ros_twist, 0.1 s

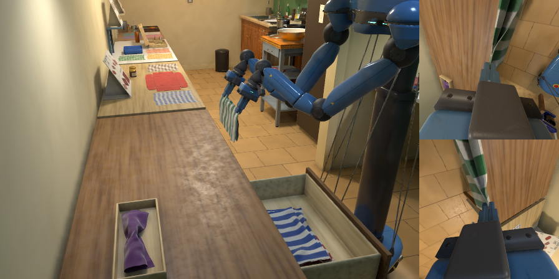R 546 -428 975, 50 0 -86, 86 0 50, 3. L 547 -183 976, 50 0 -87, -87 0 -50, 3. Base. Camera 980 1286 1540, -18 -89 -42, -98 21 -2

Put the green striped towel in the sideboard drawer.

right_twist: {linear: {x: 0.000, y: 0.000, z: 0.000}, angular: {x: 0.00, y: 0.00, z: 0.00}}
right_gripper: {position: 0.000}
left_twist: {linear: {x: 0.000, y: 0.000, z: 0.000}, angular: {x: 0.00, y: 0.00, z: 0.00}}
left_gripper: {position: 0.000}
cmd_vel: {linear: {x: 0.000, y: 0.000}, angular: {z: 0.00}}
